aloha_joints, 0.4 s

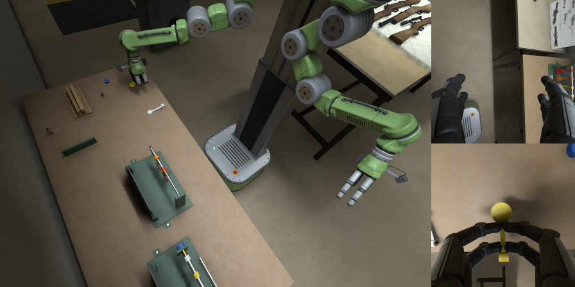R joints 31 6 54 20 29 -95 93, 488 -443 46, 0 0 -100, -8 -100 0, 2, tips 19 -10 129, 18 8 129, -18 9 130, -18 -9 130. L joints 85 -38 78 76 65 -119 138, 217 588 261, 43 27 -86, 90 -13 41, 126, tips 18 74 147, 18 -74 147, -18 -74 147, -18 74 147. Torso joints 843. Base. Camera 806 427 948, -40 -33 -86, -77 62 12
[1.486, -0.655, 1.365, 1.328, 1.127, -2.074, 2.413, 1.00, 0.018, 0.074, 0.147, 0.018, -0.074, 0.147, -0.018, -0.074, 0.147, -0.018, 0.074, 0.147, 0.540, 0.108, 0.935, 0.347, 0.499, -1.663, 1.615, 0.01, 0.019, -0.010, 0.129, 0.018, 0.008, 0.129, -0.018, 0.009, 0.130, -0.018, -0.009, 0.130, 0.843, 0.000, 0.000, 0.000]

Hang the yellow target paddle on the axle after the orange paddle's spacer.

[1.488, -0.655, 1.365, 1.328, 1.128, -2.075, 2.412, 1.00, 0.018, 0.074, 0.147, 0.018, -0.074, 0.147, -0.018, -0.074, 0.147, -0.018, 0.074, 0.147, 0.548, 0.089, 0.956, 0.358, 0.511, -1.675, 1.584, 0.00, 0.019, -0.003, 0.125, 0.018, -0.003, 0.123, -0.018, -0.004, 0.122, -0.018, 0.005, 0.122, 0.843, 0.000, 0.000, 0.000]
